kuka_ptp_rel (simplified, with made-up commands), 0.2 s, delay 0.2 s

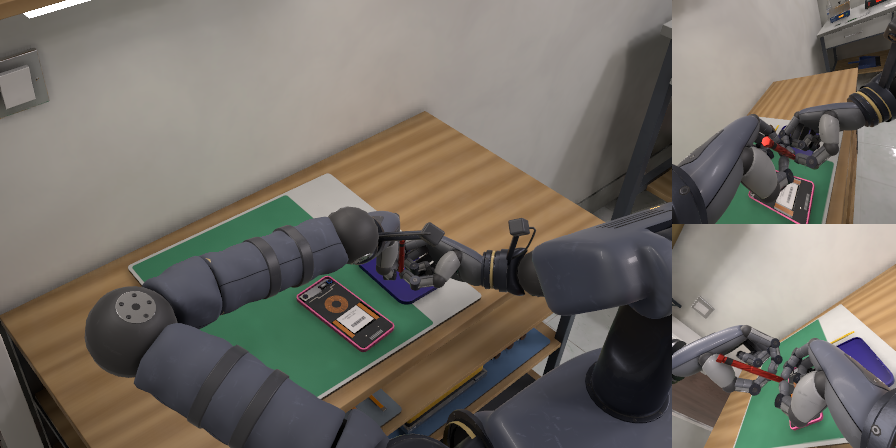R joints 53 47 -70 125 16 -27 132, 480 29 927, 0 98 -22, 100 0 0, 0, tips 16 36 106, 20 51 107, 7 43 68, -10 40 60, -21 40 55. L joints 111 44 -105 122 70 -44 65, 484 30 941, 0 -26 -97, -85 50 -14, 0, tips 17 -36 105, 20 -50 106, 7 -44 66, -10 -42 59, -22 -41 53. Torso joints 564. Base. Camera -283 470 1796, 69 -31 -66, -39 -92 2

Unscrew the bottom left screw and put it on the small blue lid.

R: SET_thumb({thumb_x 0.7, thumb_y 0.9, thumb_z 0.0})
R: SET_middle({middle_x 0.0, middle_y 0.0, middle_z -1.8})
R: SET_ring({ring_x 0.1, ring_y 0.7, ring_z -1.4})
R: SET_little({little_x -0.4, little_y 1.1, little_z -0.6})
L: SET_thumb({thumb_x 0.1, thumb_y -1.9, thumb_z -0.5})
L: SET_index({index_x 0.3, index_y 1.0, index_z -0.4})
L: SET_ring({ring_x 0.1, ring_y -1.0, ring_z -2.0})
L: SET_little({little_x 0.7, little_y 0.0, little_z -1.1})
